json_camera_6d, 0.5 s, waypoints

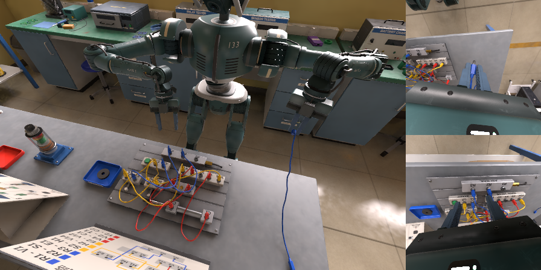R -144 -33 780, 3 89 46, 100 -1 -4, 56. L 303 -19 620, -11 75 65, 83 43 -35, 13. Base. Camera 710, 1 -67 -74
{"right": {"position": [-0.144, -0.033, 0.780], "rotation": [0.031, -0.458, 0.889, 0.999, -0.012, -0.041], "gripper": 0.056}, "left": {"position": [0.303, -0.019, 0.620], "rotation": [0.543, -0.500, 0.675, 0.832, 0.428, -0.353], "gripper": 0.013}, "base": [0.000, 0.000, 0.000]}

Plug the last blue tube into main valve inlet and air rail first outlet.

{"right": {"position": [0.051, 0.022, 0.768], "rotation": [-0.216, -0.213, 0.953, 0.963, -0.210, 0.171], "gripper": 0.056}, "left": {"position": [0.281, -0.115, 0.527], "rotation": [0.455, -0.075, 0.887, 0.815, 0.436, -0.381], "gripper": 0.000}, "base": [0.000, 0.000, 0.000]}
